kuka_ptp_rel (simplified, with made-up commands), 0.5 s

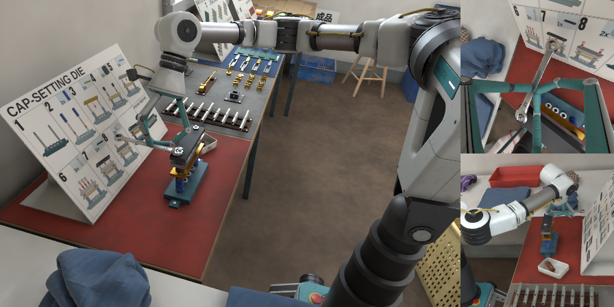R joints 77 35 -73 84 -87 73 -38, 605 21 119, 6 48 -88, -12 -87 -48, 4, tips 0 -17 168, 5 0 166, -3 1 166. Torso joints 312. Base. Camera 313 574 597, 15 -79 -60, -96 -25 9

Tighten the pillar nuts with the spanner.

PTP_REL {A1 -0.02, A2 1.45, A3 -0.13, A4 2.63, A5 -2.05, A6 -1.34, A7 5.99}
GRIP(7.3)
